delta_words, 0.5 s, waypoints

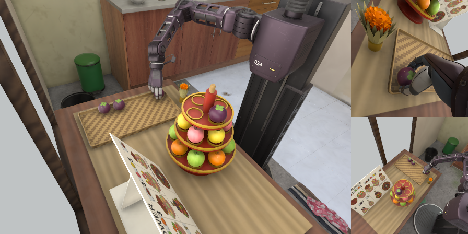R -44 618 844, -1 98 18, 2 18 -98, 45, tips 13 10 104, 20 67 105, 5 67 106, -8 34 53, -18 33 48. Base. Camera 659, 4 67 74, 100 -6 0

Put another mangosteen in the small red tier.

R right 2 up 37 near 4 tipaway 0 close 16t500507499i499495500m500495499r500500498l500500498
